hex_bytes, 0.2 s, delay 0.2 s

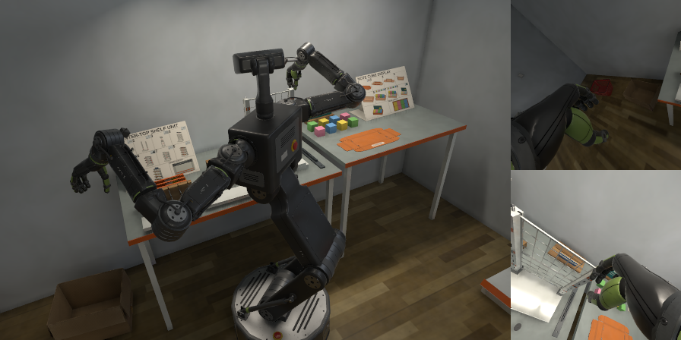R 150 589 1709, 1 100 4, -38 -4 93, 22, tips 15 28 124, 24 66 126, 6 66 125, -10 41 66, -22 39 59. L -560 604 911, -9 100 3, 97 9 -24, 56, tips 15 -11 124, 21 -82 125, 4 -83 125, -13 -82 122, -27 -85 109. Base. Camera 1798, -4 53 85, 100 7 0

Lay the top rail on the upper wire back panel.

7F9802803800800800C3C8008008008008008008008008008008008008008008008068047FC80080080068D8008008008008008008008008008008008008008008005C061A7C4
